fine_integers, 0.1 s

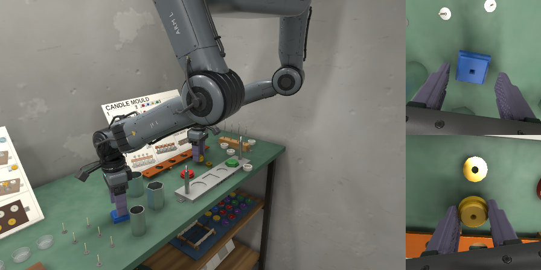R 334 -133 34, 0 0 -100, -42 91 0, 40. L 213 283 46, 0 0 -100, 98 -18 0, 64. Base. Camera -460 534 521, 71 -61 -35, -66 -75 0
33387,-13322,3377,-6693,30669,33,4033,21278,28277,4570,24057,20155,7,6400,0,0,0

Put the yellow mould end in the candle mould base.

29007,-13585,5027,-6700,30691,22,3535,21230,28261,4559,24059,20157,6,6400,-7,0,0
